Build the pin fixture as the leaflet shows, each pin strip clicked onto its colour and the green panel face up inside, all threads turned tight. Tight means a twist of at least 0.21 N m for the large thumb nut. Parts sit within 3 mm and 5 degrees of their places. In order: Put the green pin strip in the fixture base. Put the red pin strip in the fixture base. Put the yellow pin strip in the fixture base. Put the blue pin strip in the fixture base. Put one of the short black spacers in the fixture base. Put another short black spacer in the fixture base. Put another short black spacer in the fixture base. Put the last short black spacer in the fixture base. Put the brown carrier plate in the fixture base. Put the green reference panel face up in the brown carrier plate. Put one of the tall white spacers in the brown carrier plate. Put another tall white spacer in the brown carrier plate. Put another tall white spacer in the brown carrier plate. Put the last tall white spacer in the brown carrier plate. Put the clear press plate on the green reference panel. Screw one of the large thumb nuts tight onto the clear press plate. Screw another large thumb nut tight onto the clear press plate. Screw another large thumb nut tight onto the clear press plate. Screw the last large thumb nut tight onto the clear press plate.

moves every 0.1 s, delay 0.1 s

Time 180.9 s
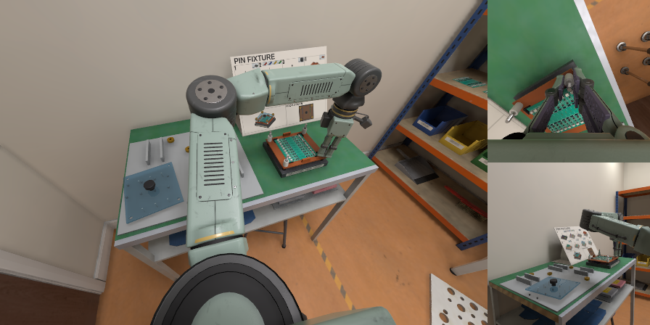C548 R571608362500600500476500403019e485549333

R500474500
R499462500
R497456499
R489462497500498500500
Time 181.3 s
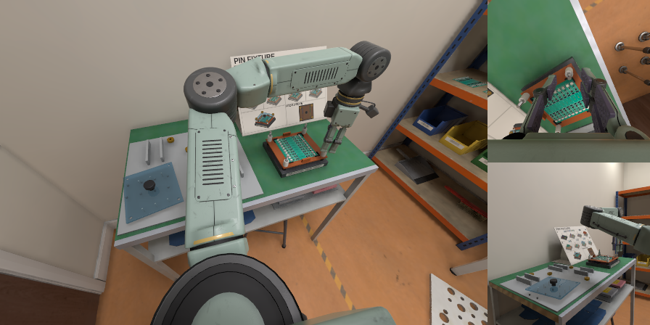C548 R571594362500600500476500403046e486543331

R479471495499497500500
R464486492499495500500
R453494489500493500500
R445500487500492500500
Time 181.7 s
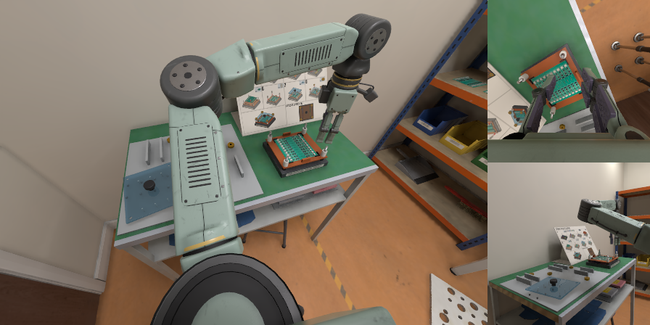C548 R557586359500600500483501401046e473538326

R441500486499492500500
R438500486499491501500
R438500486499491501500
R438501485499491501500
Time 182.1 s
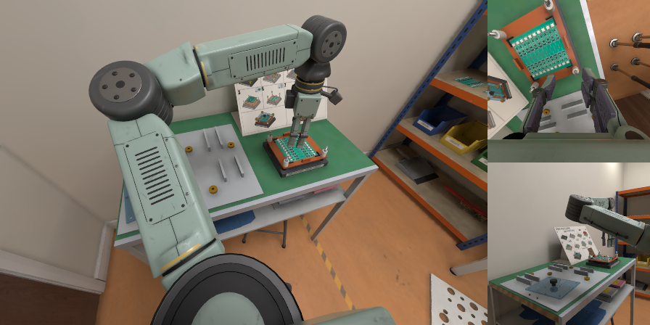C548 R533586353500600501495501400046e451538315

R438501485499491500500
R438501486500491500500
R437500486500491500500
R437500485499491501500
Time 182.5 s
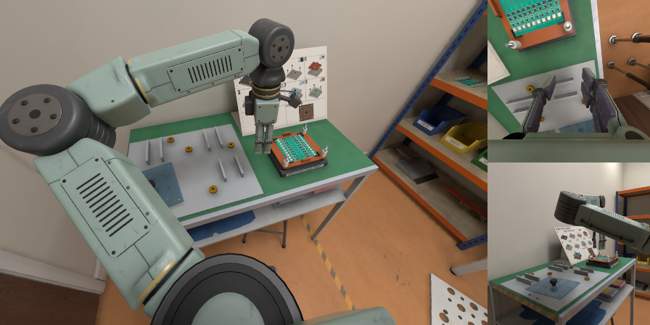C548 R508586347501600501508501400046e432541298

R437500485499491501500
R439501486499491501500
R438501486499491500500
R439500486499492500500
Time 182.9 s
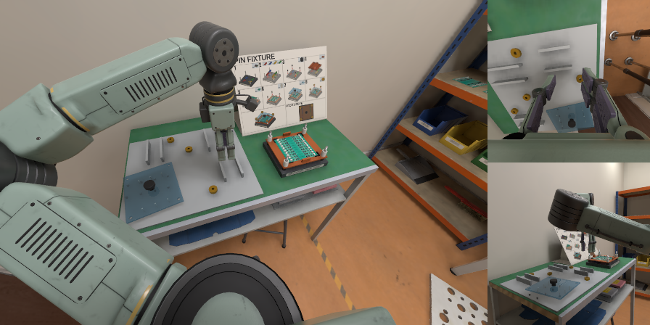C548 R482586341501600500520500402046e419545279

R437500485500491501500
R438502486500491501500e488499449
R439506486500491501500e493495449
R440514486500491501500e493505456
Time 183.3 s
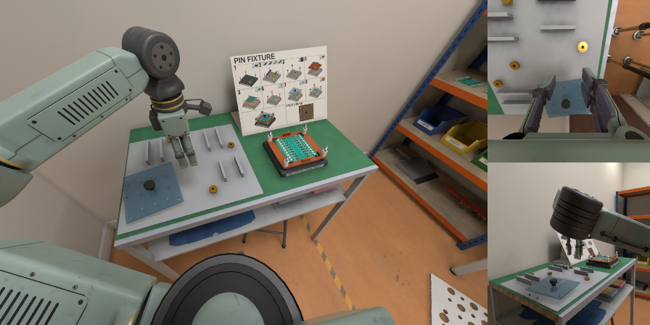C548 R457587335501600500532500405046e413547258

R440523486499492501500e492517462
R446531487499493500500
R457533490500494500500
R470527493500495501500
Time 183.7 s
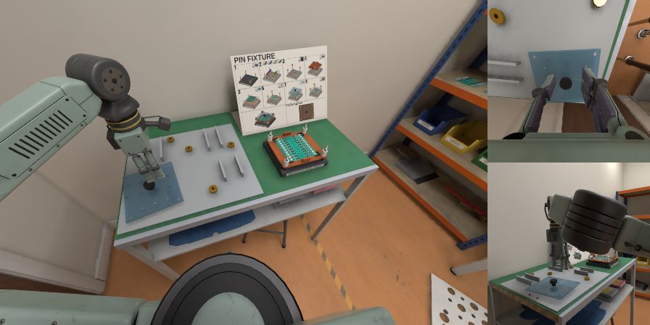C548 R435598329501600500542499409046e410555244

R482517496500497501500
R492508499
hold
hold
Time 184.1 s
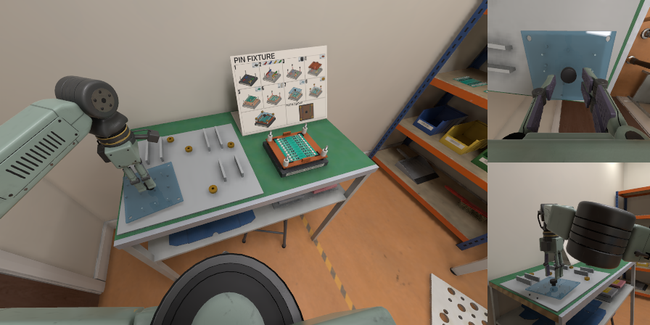C548 R430603328500600500544500410046e410558242

hold
R501502500
R501506500
R501512500
R500515500
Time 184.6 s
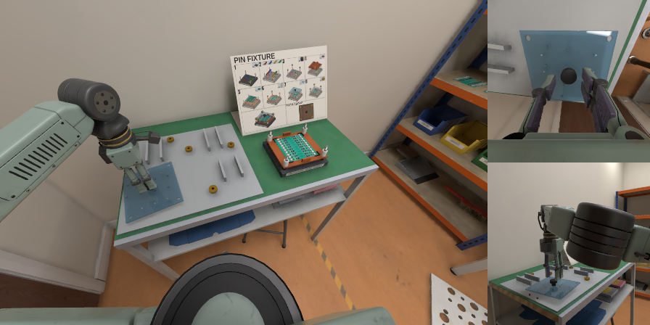C548 R430605328500600500544500410046e409559242

R500513500
R500509500
R500504500
hold
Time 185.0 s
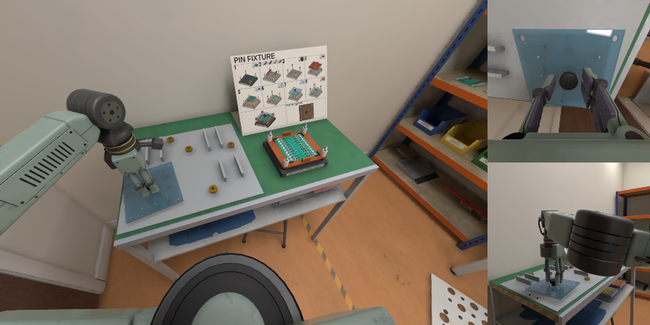C548 R430609328500600500544500410046e409561241

R500500500
hold
R500500500500500500460
R500500500500500500460
R500500500500500500460
R500500500500500500461
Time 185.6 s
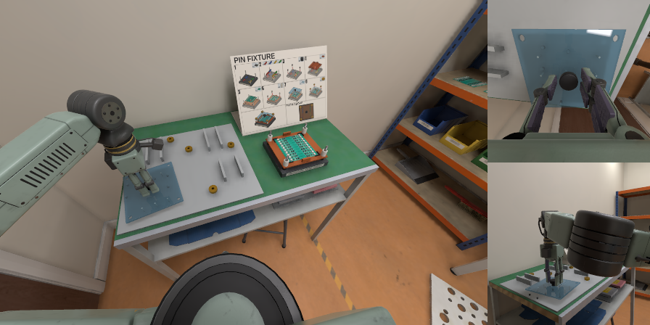C548 R430609328500600500544500410035e409561241

hold
hold
hold
hold
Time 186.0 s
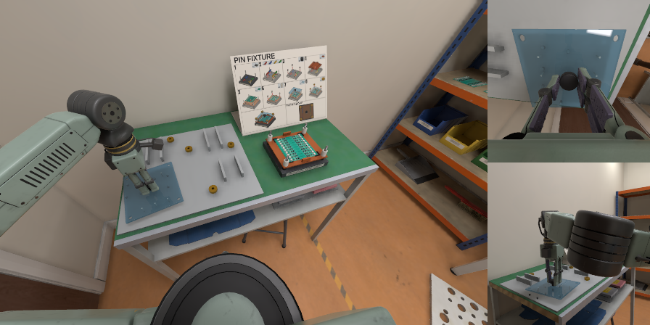C548 R430609328500600500544500410031e409561241

R500499500
R500493500
R500484500
R501471501500499500500
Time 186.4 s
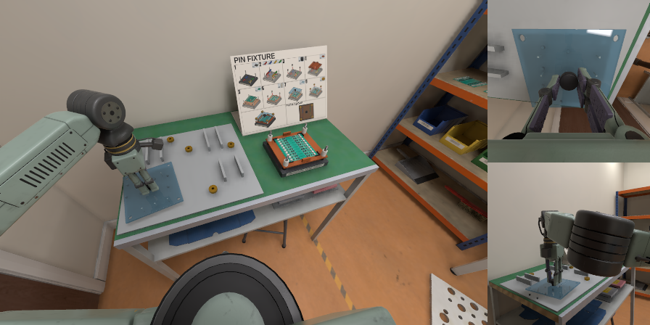C548 R430607328500600500544500410030e409559241

R504460502500498500500e506471502
R513457504500494500500e508466507
R523461508500489500500e509467513
R536477513500483500500
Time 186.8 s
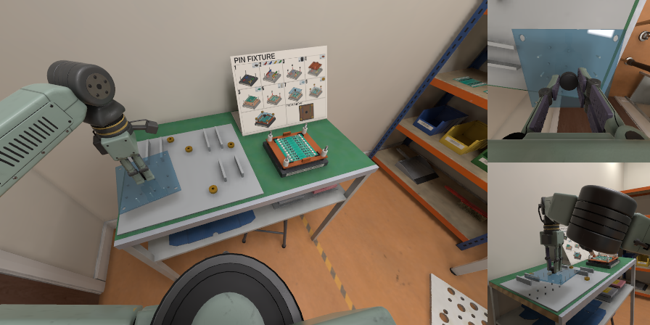C548 R433592330500600500550500413030e412548245

R546488518500477500500
R554496520500474500500
R559498521500472500500e510485539
R559500521500471500500e507498545
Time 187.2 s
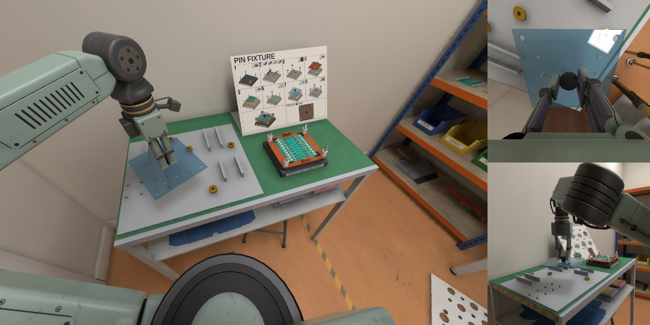C548 R453587337499600500575500434030e416538258

R559500521500470499500e509504551
R559500521500471499500e513502551
R560500522501471499500e517504553
R559500522501471500500e522502553
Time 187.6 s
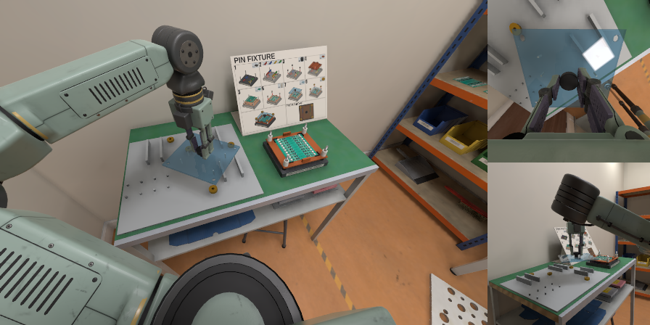C548 R477588346500600499596500470030e422539279

R558500521500471500500e526502551
R560499521500470499500e532500550
R558499521501472499500e534502547
R559499522501477500500e539498544
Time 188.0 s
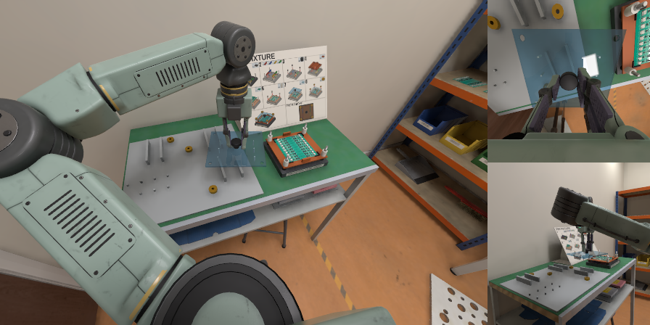C548 R501587354500600499599500511030e434539300

R560500522501483500500e542503544
R560500522501491500500e545509543
R558500521e546508538
R556500520
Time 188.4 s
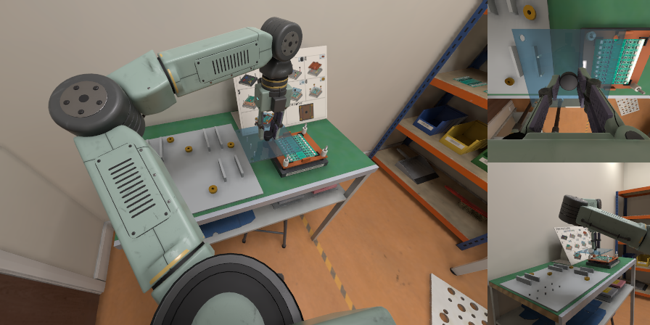C548 R526588363499600500595501531030e453541318

R551501519
R540504515500500499500
R529508511
R517510507
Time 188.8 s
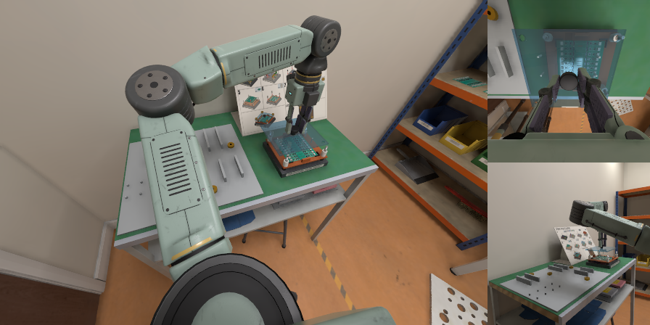C548 R545589370500600499595501531030e469542326

R507509504
R501505502
hold
hold
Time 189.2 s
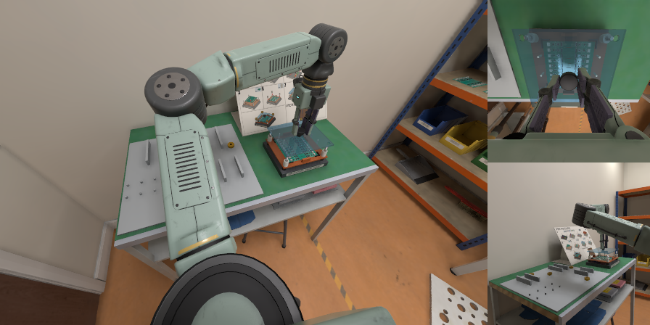C548 R549592372500600500595500531030e471544327

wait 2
R499500500
R499502500
R499504500
R500505499
